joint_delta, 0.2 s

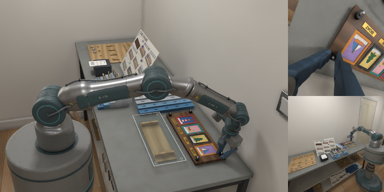R joints 5 70 49 11 67 -33, 755 -19 31, -8 18 -98, -38 90 20, 16. Torso joints 194. Base. Camera 228 -1022 974, 14 84 -52, 99 -14 3

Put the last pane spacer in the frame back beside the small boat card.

R500501497500502505505 B500500500
